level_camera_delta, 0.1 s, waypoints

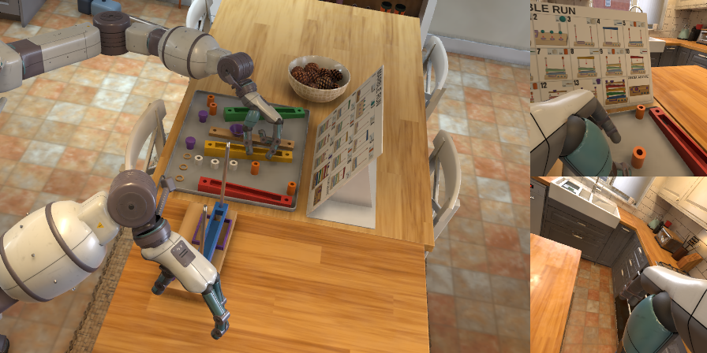R -12 1057 832, 0 100 0, 85 0 -52, 119, tips 21 -14 152, 30 130 154, 6 130 155. L 142 1294 1596, -9 82 -56, -99 0 16, 19, tips 21 -31 153, 22 -86 155, 9 -54 93. Base. Camera 1345, 8 65 75, 99 -12 0

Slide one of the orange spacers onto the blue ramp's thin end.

R500500500500500500500t500500500 L498505492t500500500i500499500m500500500 B500500500
